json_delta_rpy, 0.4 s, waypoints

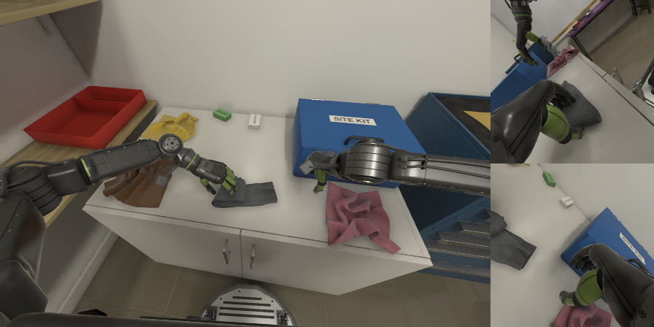R 439 -183 125, 1 0 -100, 99 11 1, 54, tips 15 12 124, 21 81 125, 4 82 125, -13 82 122, -28 84 110. L 435 99 39, -4 -24 -97, 18 95 -24, 50, tips 15 -14 125, 21 -79 126, 4 -79 125, -12 -80 122, -28 -82 109. Base. Head 3 49. Camera 101 4 574, 66 3 -75, 5 -100 0

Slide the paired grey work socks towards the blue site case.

{"right": {"position": {"x": 0.1, "y": 0.0, "z": 0.0}, "thumb": {"thumb_x": 0.1, "thumb_y": 0.3, "thumb_z": 0.0}, "index": {"index_x": -0.1, "index_y": -0.2, "index_z": 0.0}, "middle": {"middle_x": 0.0, "middle_y": -0.2, "middle_z": 0.0}, "ring": {"ring_x": 0.0, "ring_y": -0.3, "ring_z": 0.0}, "little": {"little_x": 0.1, "little_y": 0.0, "little_z": 0.0}}, "left": {"position": {"x": -0.7, "y": -2.6, "z": -10.5}, "thumb": {"thumb_x": 0.1, "thumb_y": 0.5, "thumb_z": 0.0}, "index": {"index_x": 0.0, "index_y": 0.2, "index_z": 0.0}, "middle": {"middle_x": 0.0, "middle_y": -0.6, "middle_z": 0.0}, "ring": {"ring_x": -0.2, "ring_y": -0.4, "ring_z": 0.0}, "little": {"little_x": 0.0, "little_y": 0.1, "little_z": 0.0}}, "head": {"pan": -0.1, "tilt": 0.0}}
